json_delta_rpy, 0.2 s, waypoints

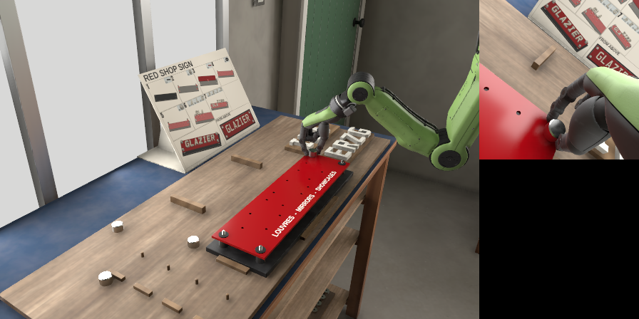R 475 -209 66, 0 0 -100, 98 -22 0, 1, tips 3 36 124, 27 60 125, 7 45 70, -10 41 62. Base. Camera 408 878 579, 22 -86 -45, -97 -25 1

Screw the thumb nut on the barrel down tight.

{"arm": {"position": {"x": -0.3, "y": 0.5, "z": 0.7}, "rotation": {"roll": -0.1, "pitch": 0.1, "yaw": -0.1}, "grip": 0.00, "thumb": {"thumb_x": 11.6, "thumb_y": 8.1, "thumb_z": -2.5}, "index": {"index_x": -6.1, "index_y": -8.9, "index_z": -4.0}, "middle": {"middle_x": 0.0, "middle_y": 0.0, "middle_z": -0.8}, "ring": {"ring_x": 0.0, "ring_y": 0.0, "ring_z": 0.1}}}
